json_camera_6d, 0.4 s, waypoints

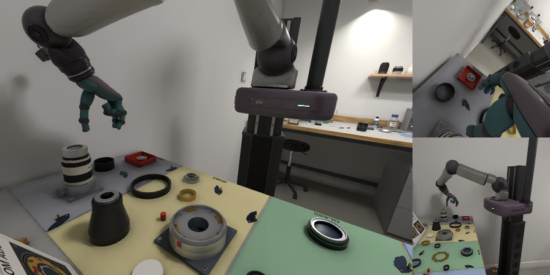R -290 -34 516, -9 97 21, 49 -14 86, 72, tips 15 3 124, 24 90 126, 7 91 126, -10 41 64, -22 39 59. Base. Camera 281, 6 -96 -26
{"arm": {"position": [-0.290, -0.034, 0.516], "rotation": [-0.867, -0.181, 0.465, 0.491, -0.140, 0.860], "gripper": 0.072, "thumb": [0.015, 0.003, 0.124], "index": [0.024, 0.090, 0.126], "middle": [0.007, 0.091, 0.126], "ring": [-0.010, 0.041, 0.064], "little": [-0.022, 0.039, 0.059]}, "base": [0.000, 0.000, 0.000]}

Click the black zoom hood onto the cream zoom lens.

{"arm": {"position": [-0.334, 0.036, 0.597], "rotation": [-0.992, -0.029, -0.119, -0.107, -0.266, 0.958], "gripper": 0.073, "thumb": [0.015, 0.002, 0.124], "index": [0.024, 0.090, 0.126], "middle": [0.007, 0.090, 0.126], "ring": [-0.010, 0.040, 0.066], "little": [-0.021, 0.039, 0.059]}, "base": [0.000, 0.000, 0.000]}
